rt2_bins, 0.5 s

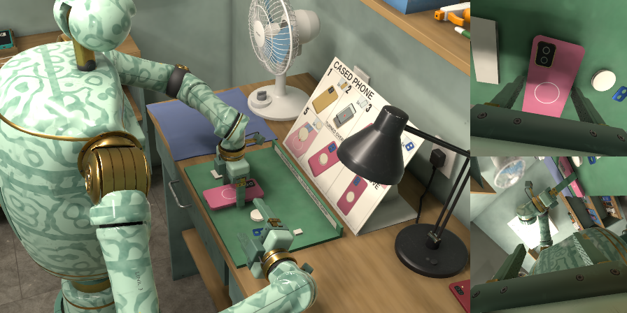R 328 -236 169, -1 100 0, -38 0 -92, 84. L 386 18 33, 2 -1 -100, 2 -100 1, 84. Base. Camera -46 -1093 1045, 29 74 -60, 93 -36 0

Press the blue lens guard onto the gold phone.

0 128 128 128 128 128 128 59 135 80 153 128 130 115 124 128 128 128
